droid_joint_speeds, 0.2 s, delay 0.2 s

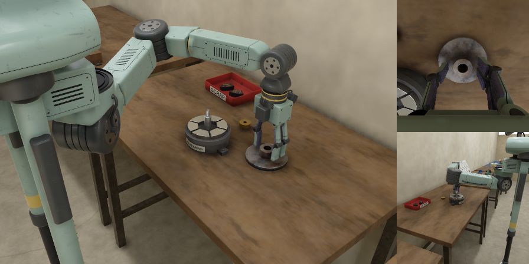R joints -41 100 84 112 79 92 -74, 660 -125 800, 0 0 -100, 4 -100 0, 62. Torso joints 545. Base. Camera 6 -694 1404, 50 67 -55, 81 -59 0

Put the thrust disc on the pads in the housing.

[0.00, 0.00, 0.01, 0.00, 0.00, 0.00, 0.00, 0.81, 0.000, 0.000, 0.000, 0.00]
